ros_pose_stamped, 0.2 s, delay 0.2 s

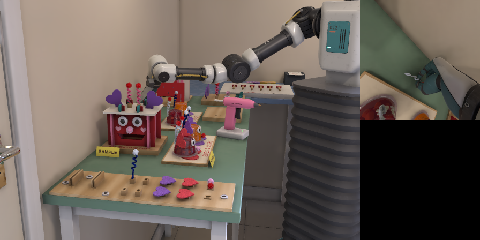R 538 -522 19, -37 9 -92, 62 -71 -32, 0, tips 14 39 123, 17 57 125, 7 45 63, -10 43 56, -22 42 51. Base. Camera 1346 811 434, -56 -78 -27, -81 58 0
pose: {position: {x: 0.5378, y: -0.5222, z: 0.0194}, orientation: {x: -0.912, y: -0.362, z: 0.159, w: 0.112}}
gripper: {position: 0.0000}
thumb: {thumb_x: 0.0138, thumb_y: 0.0389, thumb_z: 0.1226}
index: {index_x: 0.0173, index_y: 0.0565, index_z: 0.1245}
middle: {middle_x: 0.0066, middle_y: 0.0448, middle_z: 0.0630}
ring: {ring_x: -0.0101, ring_y: 0.0433, ring_z: 0.0557}
little: {little_x: -0.0218, little_y: 0.0415, little_z: 0.0508}
base: {forward: 0.0000, left: 0.0000, turn_left: 0.000}

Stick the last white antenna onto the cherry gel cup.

pose: {position: {x: 0.5444, y: -0.5195, z: 0.0463}, orientation: {x: -0.921, y: -0.361, z: 0.132, w: 0.062}}
gripper: {position: 0.0092}
thumb: {thumb_x: 0.0145, thumb_y: 0.0289, thumb_z: 0.1237}
index: {index_x: 0.0163, index_y: 0.0653, index_z: 0.1247}
middle: {middle_x: 0.0066, middle_y: 0.0438, middle_z: 0.0680}
ring: {ring_x: -0.0101, ring_y: 0.0413, ring_z: 0.0597}
little: {little_x: -0.0218, little_y: 0.0405, little_z: 0.0548}
base: {forward: -0.0001, left: 0.0001, turn_left: 0.000}
